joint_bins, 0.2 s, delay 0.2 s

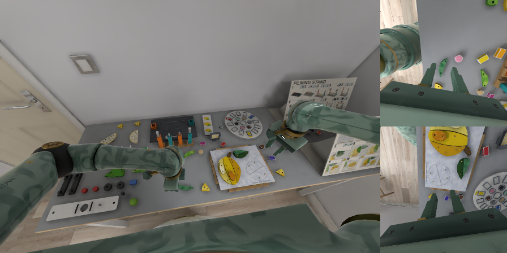R joints 48 82 -64 120 102 -92 135, 333 -397 192, 0 -1 -100, 93 36 0, 32. L joints 64 18 -101 111 87 -100 28, 286 30 98, -1 1 -100, 98 -18 -1, 37. Torso joints 435. Base. Head -8 50. Camera 113 -11 667, 64 -9 -77, -14 -99 0

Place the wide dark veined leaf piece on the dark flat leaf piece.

128 128 128 128 128 128 128 73 124 124 127 121 123 131 124 86 128 128 128 128 128 128
